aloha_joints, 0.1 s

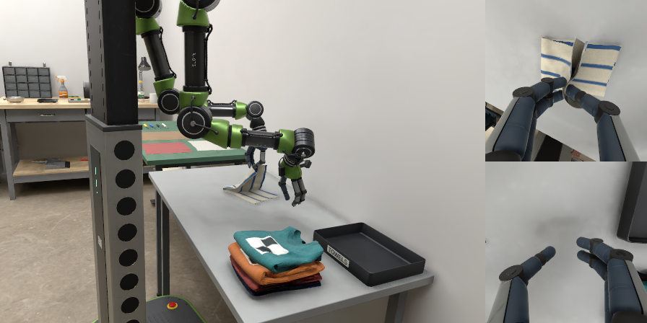R joints 34 -7 94 39 -101 57, 398 -335 908, 18 0 -98, -3 -100 -1, 32, tips 0 -25 145, 12 24 146, -12 24 146. L joints -27 9 83 22 -76 124, 472 0 932, -4 22 -97, 15 -96 -23, 0, tips 0 7 143, 12 -8 145, -12 -7 145. Torso joints 818. Base. Camera -447 -1231 1372, 55 79 -27, 83 -56 5
[-0.478, 0.154, 1.441, 0.389, -1.326, 2.161, 0.00, 0.000, 0.007, 0.143, 0.012, -0.008, 0.145, -0.012, -0.007, 0.145, 0.591, -0.123, 1.642, 0.686, -1.764, 0.995, 0.25, 0.000, -0.025, 0.145, 0.012, 0.024, 0.146, -0.012, 0.024, 0.146, 0.818, 0.000, 0.000, 0.000]

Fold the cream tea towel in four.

[-0.545, 0.228, 1.256, 0.339, -1.225, 2.197, 0.00, 0.000, 0.002, 0.141, 0.012, -0.004, 0.143, -0.012, -0.003, 0.143, 0.592, -0.123, 1.641, 0.687, -1.765, 0.994, 0.25, 0.000, -0.024, 0.145, 0.012, 0.023, 0.146, -0.012, 0.024, 0.147, 0.818, 0.000, 0.000, 0.000]
